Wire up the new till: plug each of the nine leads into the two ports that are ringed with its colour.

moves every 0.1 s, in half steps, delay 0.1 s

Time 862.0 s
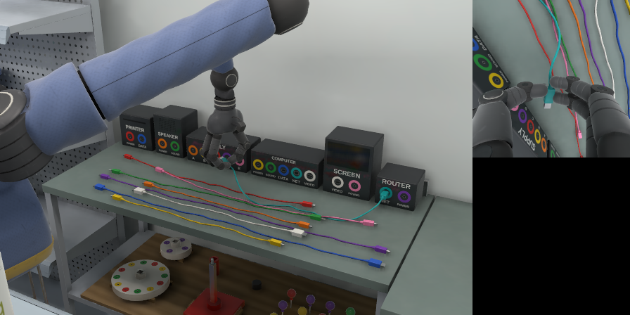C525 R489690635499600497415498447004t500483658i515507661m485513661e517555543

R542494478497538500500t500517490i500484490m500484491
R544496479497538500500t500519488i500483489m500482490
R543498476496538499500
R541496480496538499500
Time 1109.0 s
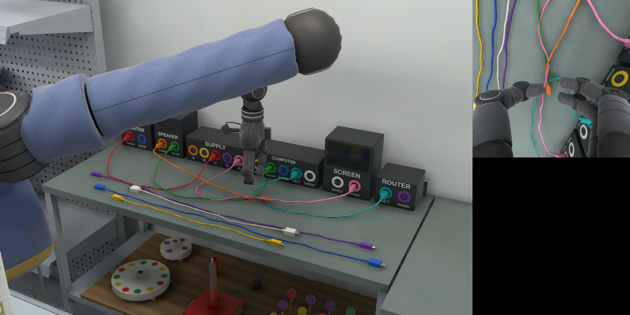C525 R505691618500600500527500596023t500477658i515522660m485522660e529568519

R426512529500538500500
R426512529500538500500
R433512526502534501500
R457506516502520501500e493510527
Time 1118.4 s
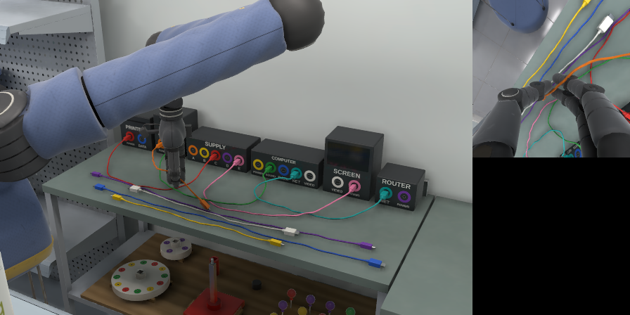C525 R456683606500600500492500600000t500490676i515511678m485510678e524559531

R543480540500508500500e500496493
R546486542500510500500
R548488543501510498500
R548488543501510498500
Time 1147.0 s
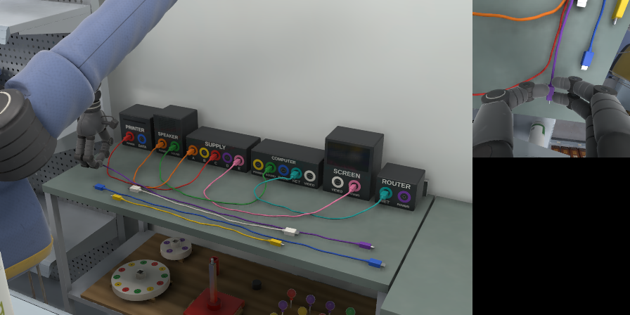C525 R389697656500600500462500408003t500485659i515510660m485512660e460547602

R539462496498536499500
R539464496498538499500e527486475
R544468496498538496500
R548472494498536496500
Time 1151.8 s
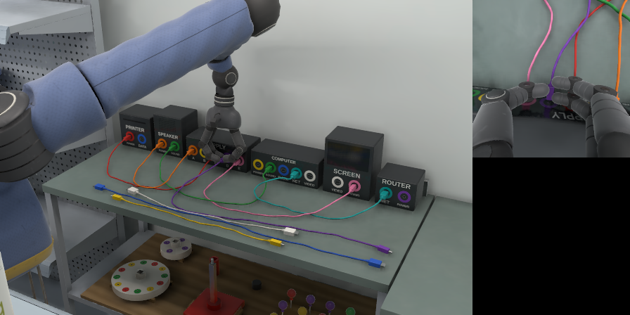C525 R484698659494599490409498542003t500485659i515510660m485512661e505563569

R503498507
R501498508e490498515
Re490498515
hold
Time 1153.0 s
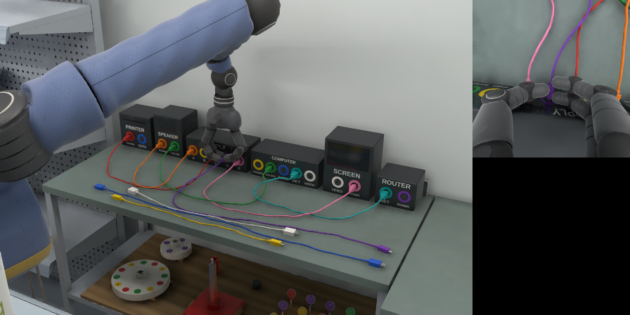C525 R485698660497600495409499541003t500485659i515510660m485512661e505562569

R506502519502502497500
hold
hold
R503500509
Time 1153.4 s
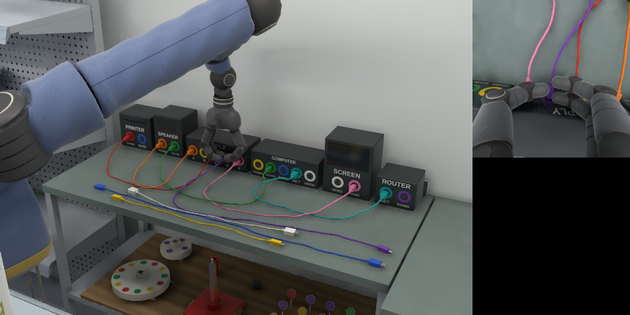C525 R485698661498600497409499541003t500485659i515510660m485512661e506562568

R500498503t500517488i500488492m500485491
R498498499498502499500t500503496i500501497m500499496
R497498498t500492501i500511500m500509499
R496494499t500490501i500512500m500510499
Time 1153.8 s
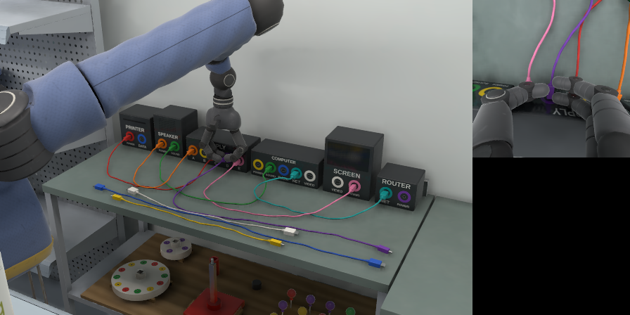C525 R485698661498600497409499541005t500485658i515511659m485513660e507561567

R496488499t500490501i500510501m500510500
R496482499t500493501m500508501
R495474497t500498500i500501501m500505501
R490470483500502500500t500501499
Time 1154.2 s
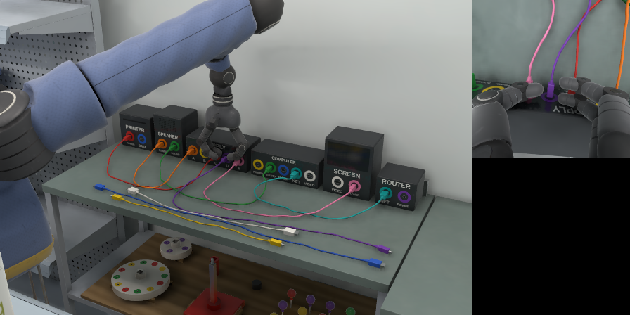C525 R485696660498600497409500541026t500474659i515522660m485524660e507560566

R481472465t500502499i500499500m500499500
R471482451501506498500m500497500e518488464
R467494443504508498500e520492460
R465502442504508498500
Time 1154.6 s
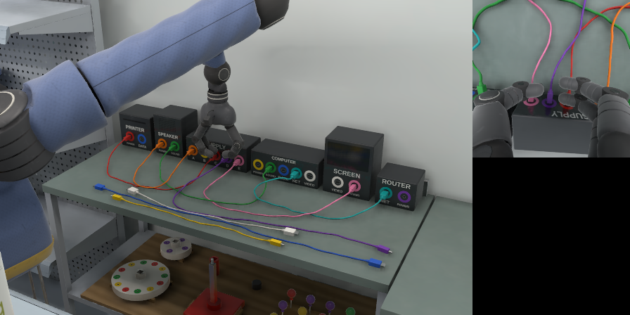C525 R481692653499600498410500544024t500476658i515522660m485523660e509557560

R471500448503508500500
R482498470
R491498489
hold
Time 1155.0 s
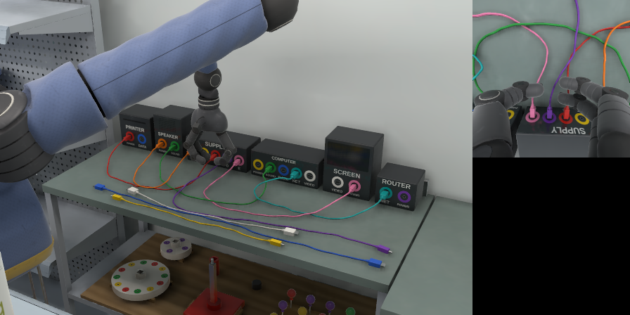C525 R477692644500600501412499548023t500476658i515522660m485522660e513556553

R497498500498500499500
R498494499
R506470492500506500500
R517446483500512500500
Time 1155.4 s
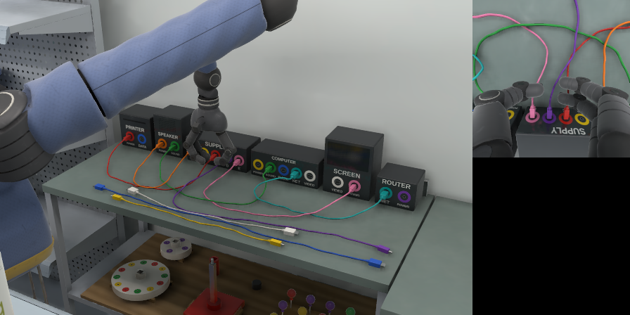C525 R477691644500600500412500548023t500476658i515522660m485522660e513556553

R540446464500522500500e518476447
R559464446500530500500e527490433
R575482435500534500500e534500419
R578494430500534500500
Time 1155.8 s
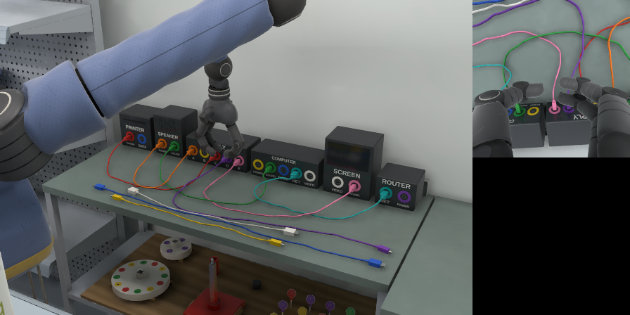C525 R487682635500600500422500563023t500476658i515522660m485522660e516551542

R581498430500536500500
R581496430498536499500e531516417
R582496428498536499500e526516421
R579496428498536499500e523512418
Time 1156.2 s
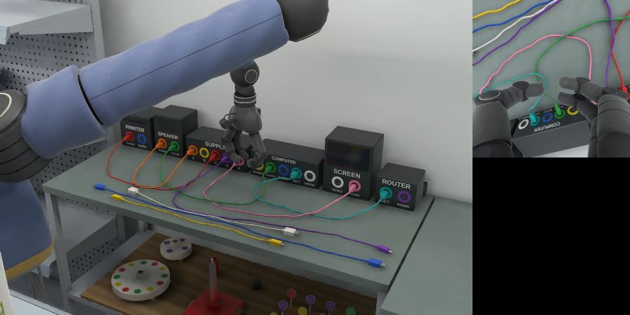C525 R504682620500600500441500581023t500476658i515522660m485522660e524554523

R579498428500536500500e521518422
R581498430500536500500e519520421
R582498428498536499500e516520421
R582498428498536499500e513520426
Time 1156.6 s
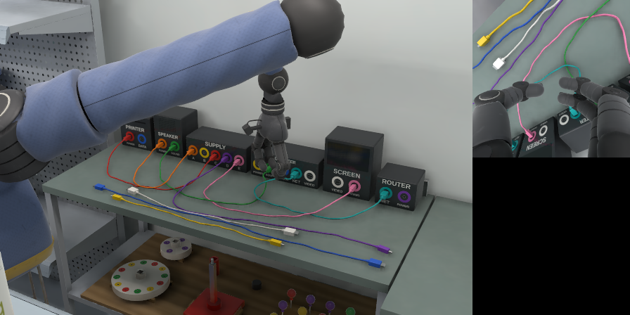C525 R522682605500600500465499594023t500476658i515522660m485522660e528556505

R579496428498534499500e510520429
R579496428498536499500e508520430
R581498430500536500500e505522433
R581498430500536500500e505524437
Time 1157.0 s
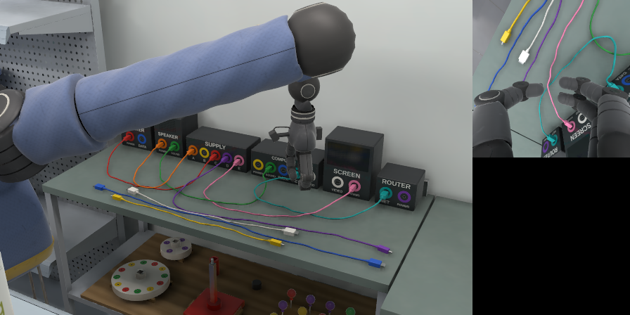C525 R540682590499600500490500600023t500476658i515522660m485522660e530560489

R582494428498536499500e502520441
R580496427498536499500e501518447
R579498428498534499500
R581498430500536497500
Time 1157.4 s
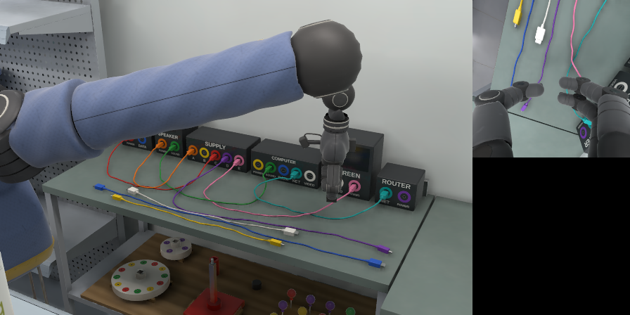C525 R557682574499600500517500599023t500476658i515522660m485522660e530564475

R581504430500536497500e500524461
R578514430498536499500e500522468
R570536439498534499500e504530481
R562556446498532499500e506538487
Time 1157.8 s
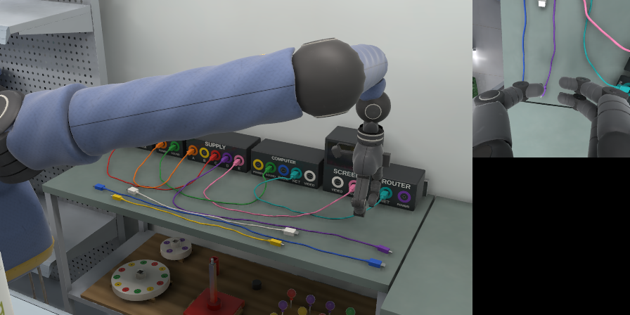C525 R575685559499600500542500591023t500476658i515522660m485522660e530568465

R551566455500526497500e507540493
R538560466500520497500e508542496
R519536479500512497500e507534497
hold
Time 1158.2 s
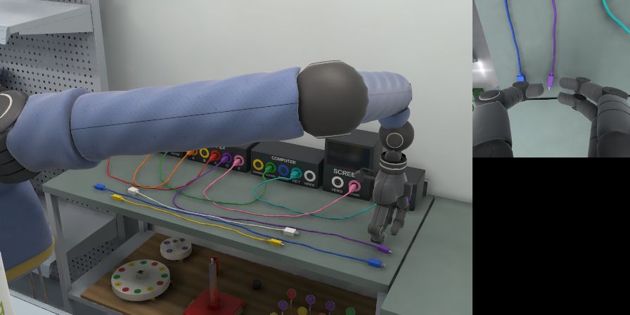C525 R585699550499600499558501582023t500476658i515522660m485522660e531576463

hold
hold
hold
R497498500
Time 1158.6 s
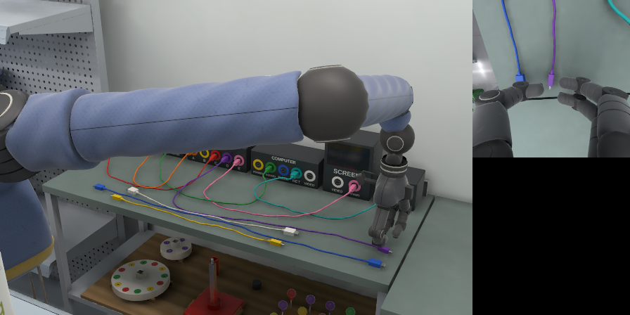C525 R585699550500600500558500581023t500476658i515522660m485522660e532578462

R493504503
R484516506500502500500
R480522508
R484524509
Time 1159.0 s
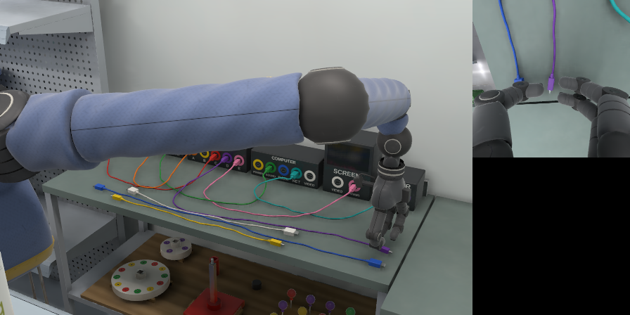C525 R584702551500600499559501581023t500476658i515522660m485522660e532578462

R491522506502502501500
R494522501
R497514498
hold
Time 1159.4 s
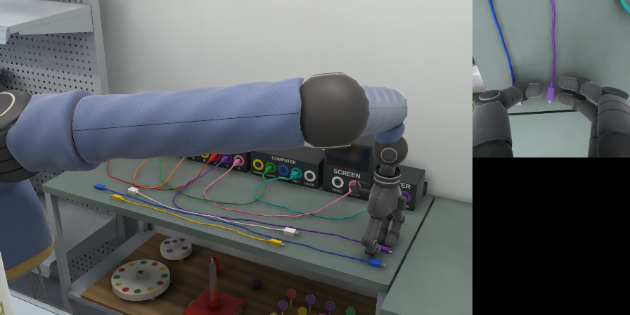C525 R582707552499600500560501580023t500476658i515522660m485522660e532581463

hold
R497496500
hold
Rt500504500i500495500m500495500
hold
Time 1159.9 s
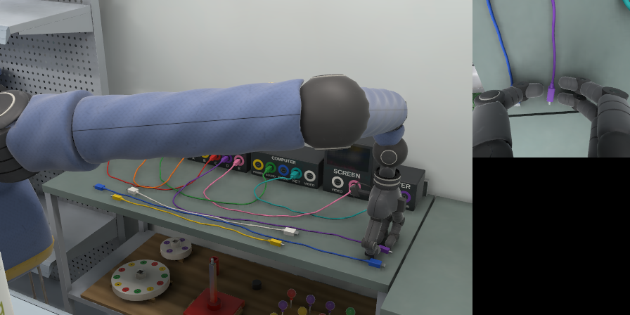C525 R582707552499600500560500580023t500476658i515521660m485522660e532581463

Rt500504500i500495500m500495500
Rt500503500i500495500m500495500
Rt500503500i500495500m500495500
Rt500503500i500495500m500495500
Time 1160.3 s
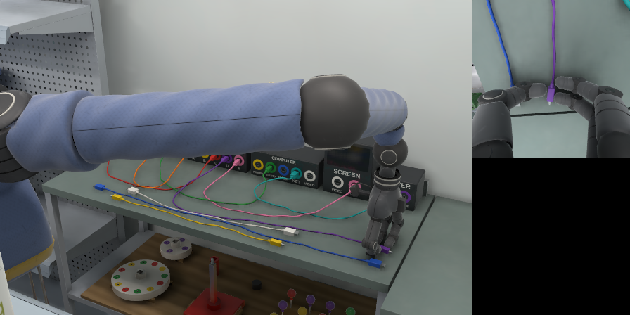C525 R582707552499600500560500580011t500481658i515515660m485515660e532581463

Rt500504500i500495500m500495500
Rt500499500i500495500m500500499
Ri500494500m500501500
Ri500494499
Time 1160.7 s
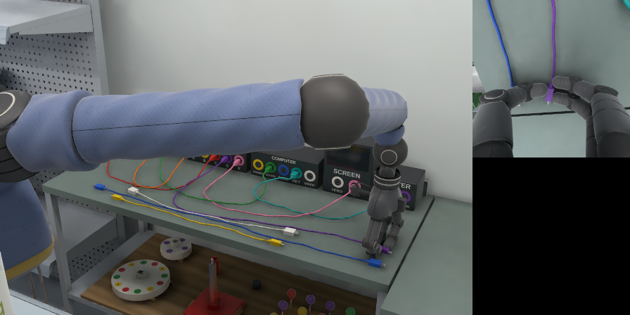C525 R582707552499600500560500580007t500482659i515510661m485513660e532581463

Rt500502500i500499499m500499500
Rt500511495i500493495m500492496
Rt500519489i500487491m500485492
Rt500524484i500481487m500480488
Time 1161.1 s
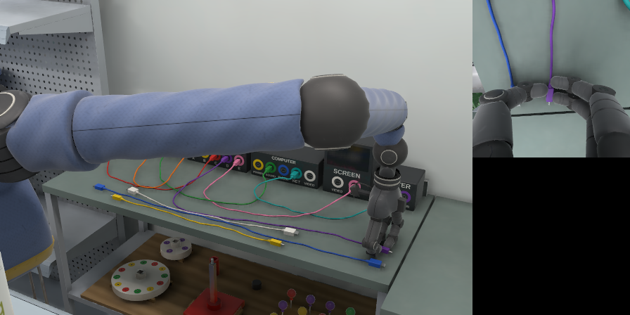C525 R582707552499600500560500580004t500484658i515508660m485513660e532581463

hold
Rm500480488
Rt500523484i500481487
hold
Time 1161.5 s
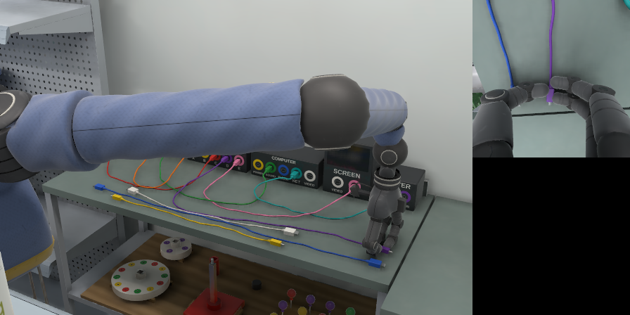C525 R582707552499600500560500580002t500485658i515508660m485512660e532581463

hold
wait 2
R497494500
R497488500
R496480499
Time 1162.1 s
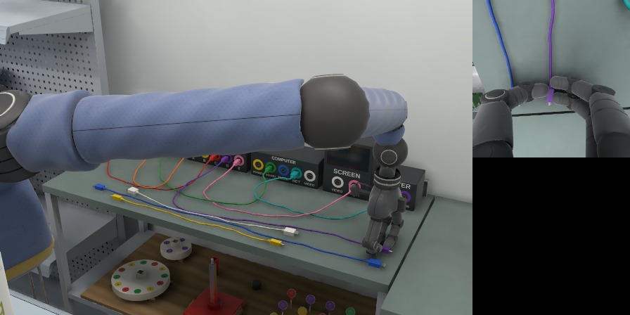C525 R582707552499600500560500580002t500485659i515507660m485512660e532581463

R497474498
R498468499
R497464500
R497462500
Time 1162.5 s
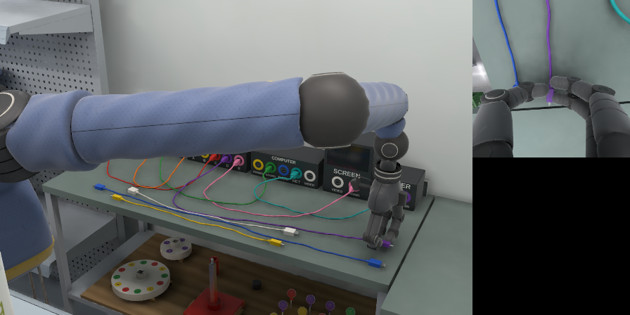C525 R582702552499600500560500580002t500485659i515507660m485512660e532580462

R497472500
R497484500
hold
hold
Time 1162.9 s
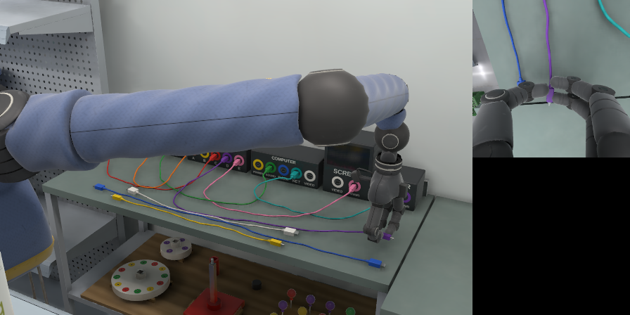C525 R582698552499600500560500580002t500485659i515507660m485512660e532579461

hold
hold
R501488508501484498500
R506478519503470500500
R510472524503464500500
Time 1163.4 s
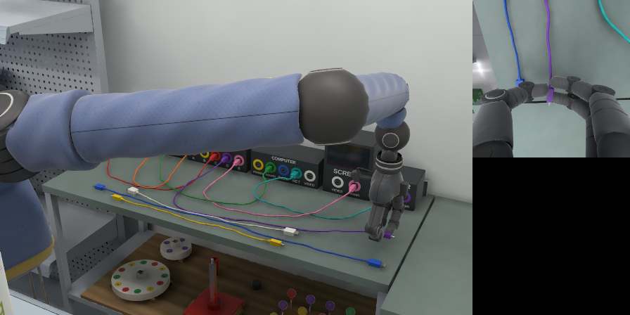C525 R583697553499600501553500585002t500485659i515507660m485512660e532578461

R510474524503464500500
R508478520503464500500
R509482518502464501500
R507486517502464501500
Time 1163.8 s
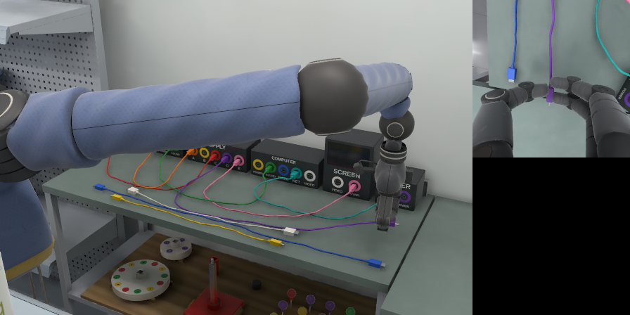C525 R586692558499600503529498596002t500485659i515507660m485512660e532576465

R506488519502464501500e503490531
R507490517504464501500e503490531
R506490519504464501500
R506492516502464501500
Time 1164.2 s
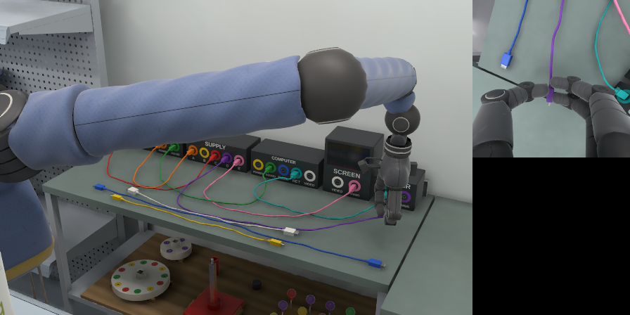C525 R588691562496600504503496600002t500485659i515507660m485512660e532573470

R506492516502466501500
R506494516502466501500
R506496516502464501500
R506496516502464501500
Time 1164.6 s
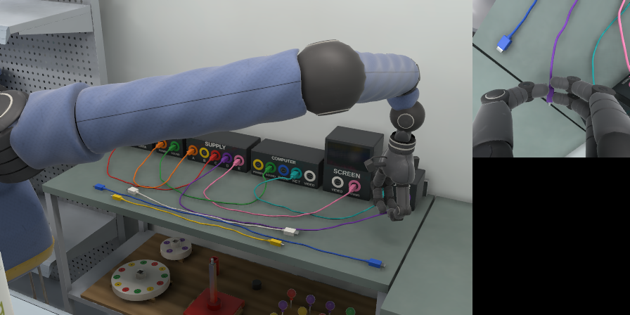C525 R590690566494600504477495597002t500485659i515507660m485512660e533572476

R507496517500464503500e506516541
R507496517500464503500
R507500517500464503500
R508498520502464501500
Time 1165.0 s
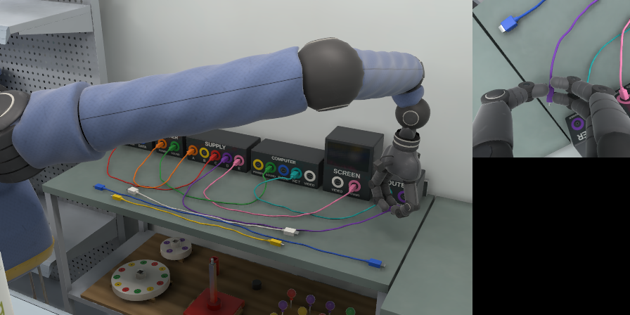C525 R592690569490599503452493588002t500485659i515507660m485512660e533573483

R507498522502464501500
R507500522499466502500
R509502526499466502500
R514508532499464502500
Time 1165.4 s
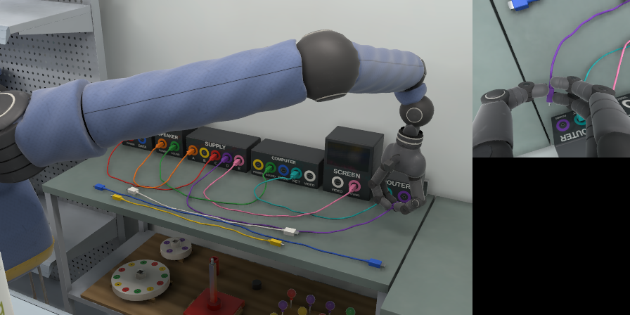C525 R594691574488599500431491572002t500485659i515507660m485512660e533572493

R518514534499464502500
R517518541499466502500
R519518543499470502500
R511512530500480500500
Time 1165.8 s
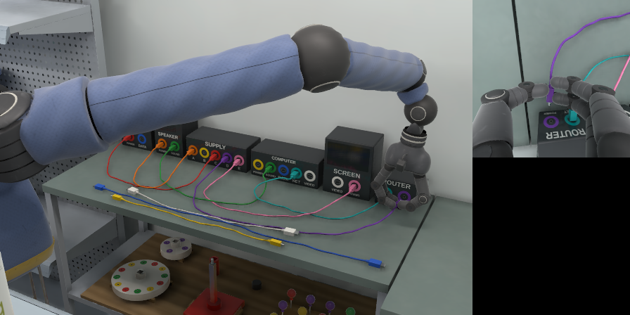C525 R598695582486599496415490552002t500485659i515507660m485512660e532573510

hold
hold
hold
hold
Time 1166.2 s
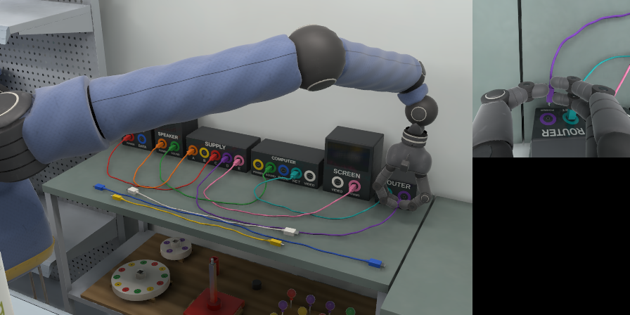C525 R600696584486599496412490547002t500485659i515507660m485512660e531575517

hold
R503496509500498500500
R509494519
R509494526500498500500
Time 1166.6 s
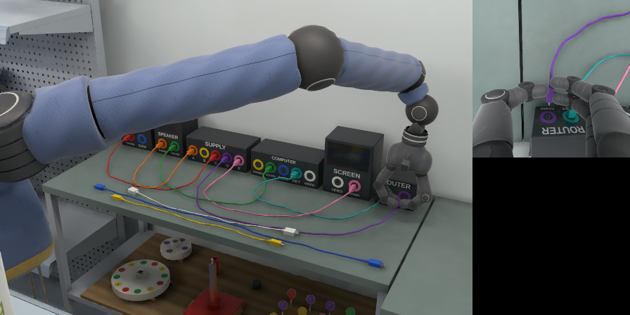C525 R601696586486599496412489546002t500485659i515507660m485512660e531575518

R509494526500498500500
R506494519500498500500
R504496512500498500500
R501500508
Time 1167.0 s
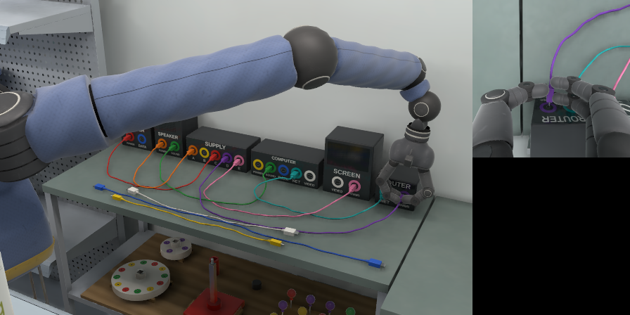C525 R603696590485599496411489545002t500485659i515507660m485512660e529578527

R500504507
R500506507
R499506504
R499506504
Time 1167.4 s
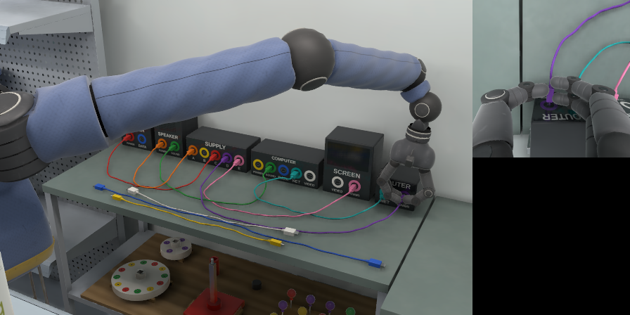C525 R604698592485599495411489545002t500485659i515507660m485512660e529580531

R498502503
R499498502
R500496500
R496496502
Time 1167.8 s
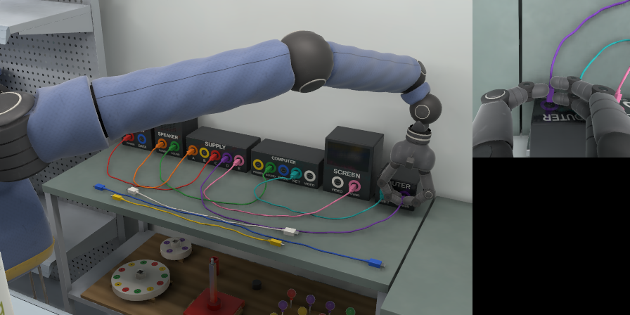C525 R605699593485599495411489545002t500485659i515507660m485513660e528581532

R492496504
R495494504
R498494503
R498496506
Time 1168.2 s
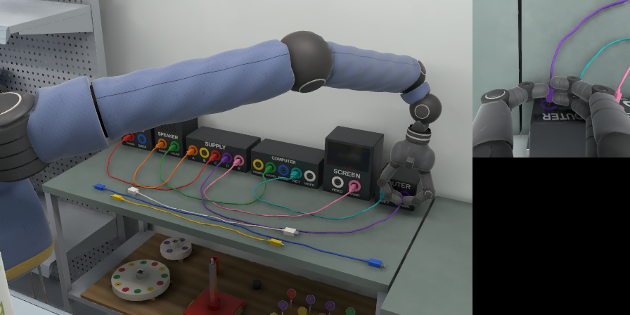C525 R605699593485599496411489545002t500485659i515507660m485512660e528581533

R498494506
hold
R498496503
hold
hold
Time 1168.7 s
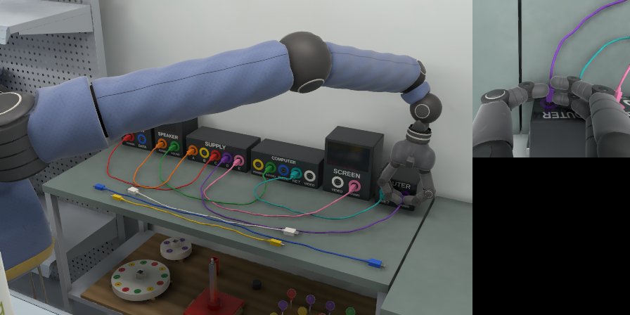C525 R605699594485599496411489545002t500485659i515507660m485512660e528582534

R498496506501500498500
R500496510505500496500
R502496511505500496500
R502496511505500496500
R501496513505500496500
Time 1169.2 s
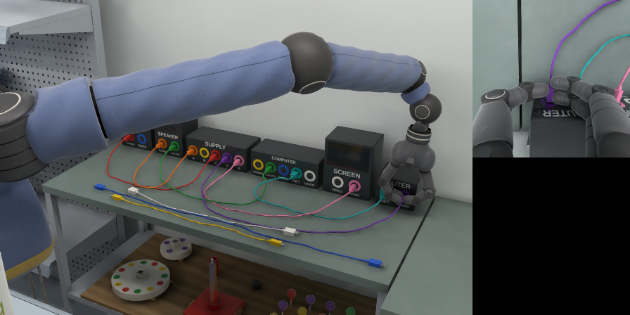C525 R605699595487599498411489544002t500485659i515507660m485512660e529582532

R501496516505502496500
R503496517
hold
R503494517501500498500
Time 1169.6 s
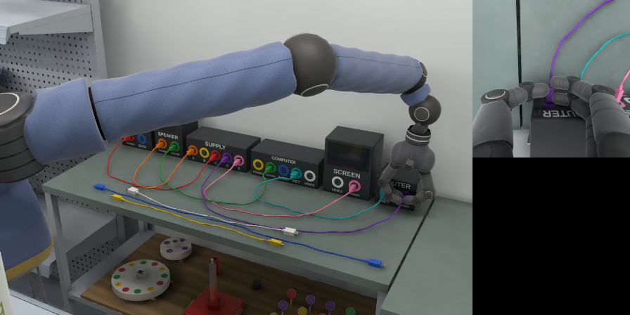C525 R605699595488599501411489545002t500485659i515508660m485512660e530582528

hold
hold
R500494510i500480488m500480488
R498494503t500515489i500489492m500487492
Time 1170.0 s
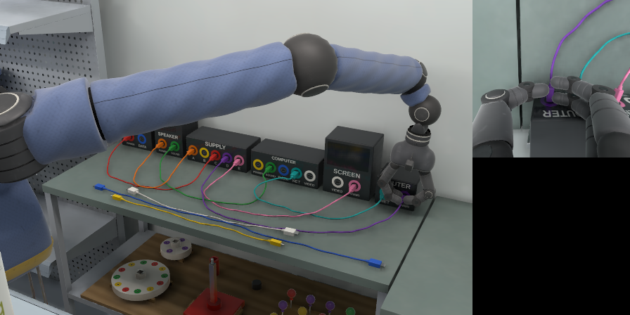C525 R605699595488599502411489544002t500485659i515508660m485512660e530582527

R497494500t500501496i500505497m500502497
R496494499t500489501i500517500m500512500
R494492501t500487502i500518501m500514500
R494486501t500488501m500514501
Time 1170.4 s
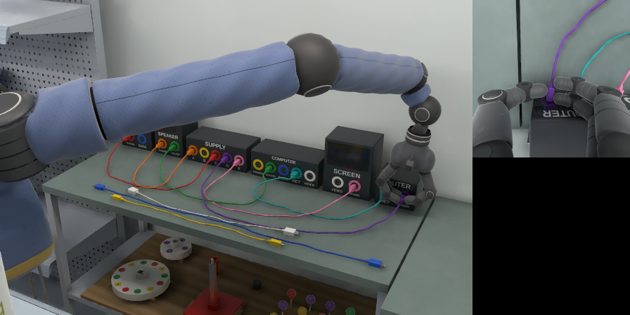C525 R605699595488599502411489544015t500479658i515517659m485517659e531581525

R494478501t500496500i500505501m500511501
R492472497t500500499i500501500
R487468481498502499500m500504500
R481470465498502496500m500501500
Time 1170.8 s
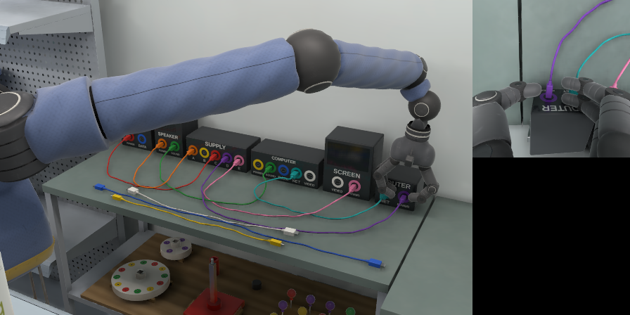C525 R605695594489599502411489544033t500472659i515526660m485530660e530578524

R475478448499504492500m500496500
R467490443498504489500
R465496442498504489500m500496500
R469496449498504489500
